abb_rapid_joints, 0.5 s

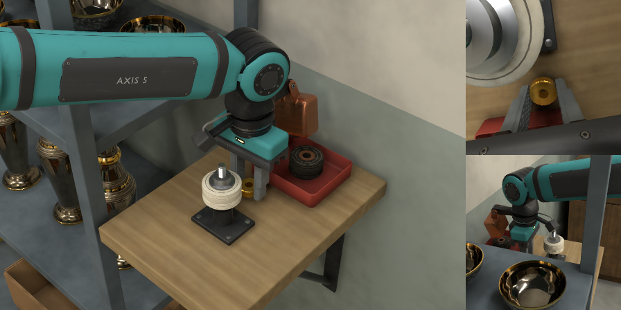R joints 14 9 98 0 73 -19, 714 -165 16, 0 0 -100, -8 100 0, 32. Camera 161 -681 708, 54 54 -64, 70 -71 -1
MoveAbsJ [14.1,8.7,98.5,-0.1,72.9,-18.6], vmax, fine, tool0;
g_MoveTo 32.4;

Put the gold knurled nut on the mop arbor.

MoveAbsJ [14.4,6.9,90.3,0.0,82.9,-24.7], vmax, fine, tool0;
g_MoveTo 22.6;
